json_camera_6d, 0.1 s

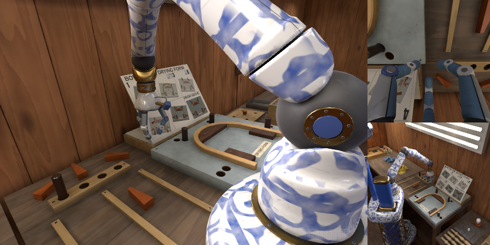R -115 34 708, 3 92 38, -94 16 -30, 39, tips 0 -28 147, 24 14 146, -24 14 147. Base. Camera 414, -6 -93 -37
{"arm": {"position": [-0.115, 0.034, 0.708], "rotation": [0.342, 0.351, -0.872, -0.939, 0.162, -0.303], "gripper": 0.039, "thumb": [0.000, -0.028, 0.147], "index": [0.024, 0.014, 0.146], "middle": [-0.024, 0.014, 0.147]}, "base": [0.000, 0.000, 0.000]}

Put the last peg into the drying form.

{"arm": {"position": [-0.165, 0.050, 0.671], "rotation": [0.343, 0.348, -0.873, -0.939, 0.160, -0.305], "gripper": 0.039, "thumb": [0.000, -0.027, 0.147], "index": [0.025, 0.014, 0.146], "middle": [-0.024, 0.014, 0.147]}, "base": [0.000, 0.000, 0.000]}
